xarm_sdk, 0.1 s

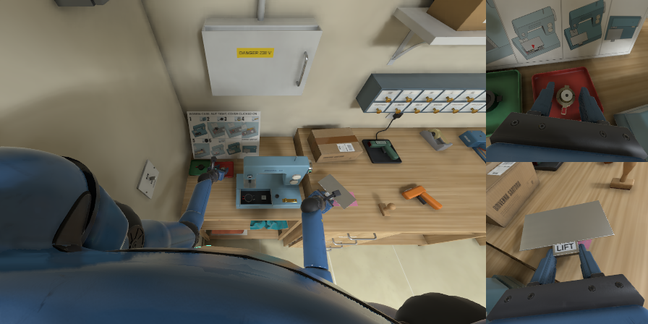R 506 -302 922, 56 -52 -65, -68 -73 0, 44. L 584 273 833, 74 -8 -67, -11 -99 0, 48. Base. Head 15 57. Camera 98 18 1744, 52 14 -84, 25 -97 0
right.set_servo_cartesian([505.9, -302.3, 922.4, -179.8, -49.8, -43.0])
right.set_gripper_position(394)
left.set_servo_cartesian([584.3, 272.7, 833.2, -179.7, -47.9, -6.3])
left.set_gripper_position(434)
base.move(0.0, 0.0, 0.0)
head.move(14.7, 57.4)

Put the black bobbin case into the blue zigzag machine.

right.set_servo_cartesian([505.8, -302.3, 922.8, -179.8, -50.0, -43.0])
right.set_gripper_position(304)
left.set_servo_cartesian([584.2, 273.7, 846.9, -178.3, -47.5, -8.3])
base.move(-0.1, 0.0, 0.0)
head.move(14.6, 57.4)
